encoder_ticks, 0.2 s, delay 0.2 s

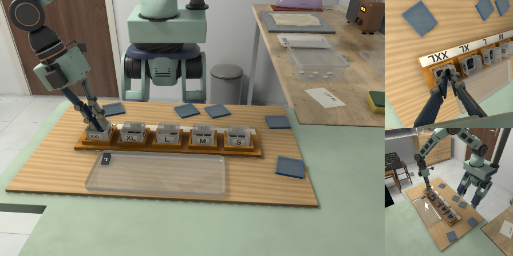R joints 6 49 -27 95 49 60 -55, 519 -117 66, 3 38 -93, 6 92 38, 10. Torso joints 394. Base. Camera 1174 122 492, -83 0 -56, 0 100 0
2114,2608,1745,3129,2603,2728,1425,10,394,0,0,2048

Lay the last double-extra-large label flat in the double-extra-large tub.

2114,2608,1745,3129,2603,2728,1425,25,394,0,0,2048
